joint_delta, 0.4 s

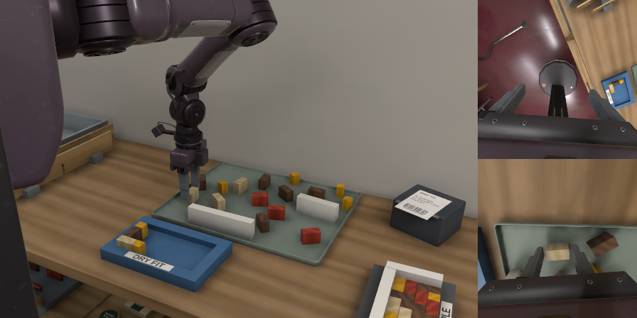R joints 73 76 -109 84 -54 0 -120, 388 -501 895, -1 0 -100, 61 -79 -1, 47. L joints 161 11 -133 121 -34 49 -163, 374 41 1256, 0 0 -100, 0 -100 0, 110. Torso joints 879. Base. Camera -606 -36 1470, 78 -48 -41, -52 -86 1

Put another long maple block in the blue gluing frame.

R496498499497505500500500 L500500500500500500500500 B500500500
